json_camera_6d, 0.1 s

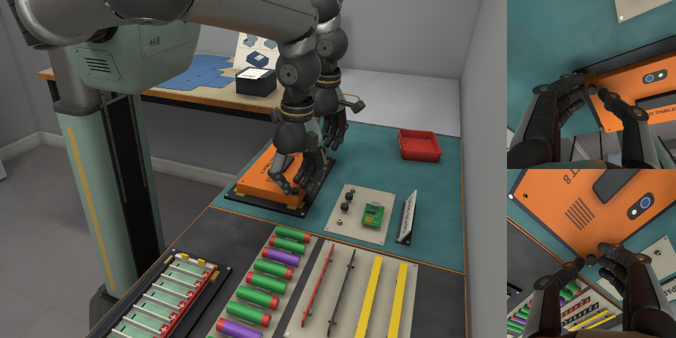R 84 31 765, 4 86 51, 88 -27 39, 20, tips 0 -20 145, 23 18 146, 0 18 146, -23 18 146. L 166 -61 920, 3 85 52, -75 36 -55, 19, tips 0 19 145, 23 -17 147, 0 -18 146, -23 -18 147. Base. Camera 467, -1 -86 -50
{"right": {"position": [0.084, 0.031, 0.765], "rotation": [-0.470, -0.438, 0.767, 0.882, -0.270, 0.386], "gripper": 0.020, "thumb": [0.000, -0.020, 0.145], "index": [0.023, 0.018, 0.146], "middle": [0.000, 0.018, 0.146], "ring": [-0.023, 0.018, 0.146]}, "left": {"position": [0.166, -0.061, 0.920], "rotation": [0.657, 0.373, -0.655, -0.753, 0.362, -0.549], "gripper": 0.019, "thumb": [0.000, 0.019, 0.145], "index": [0.023, -0.017, 0.147], "middle": [0.000, -0.018, 0.146], "ring": [-0.023, -0.018, 0.147]}, "base": [0.000, 0.000, 0.000]}

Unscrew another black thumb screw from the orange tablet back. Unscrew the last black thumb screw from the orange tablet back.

{"right": {"position": [0.084, 0.032, 0.765], "rotation": [-0.020, -0.505, 0.863, 0.999, -0.044, -0.003], "gripper": 0.012, "thumb": [0.000, -0.015, 0.145], "index": [0.023, 0.014, 0.146], "middle": [0.000, 0.014, 0.146], "ring": [-0.023, 0.014, 0.146]}, "left": {"position": [0.166, -0.059, 0.921], "rotation": [0.245, 0.487, -0.838, -0.969, 0.157, -0.193], "gripper": 0.000, "thumb": [0.000, 0.013, 0.145], "index": [0.023, -0.012, 0.147], "middle": [0.000, -0.013, 0.146], "ring": [-0.023, -0.013, 0.147]}, "base": [0.000, 0.000, -0.001]}
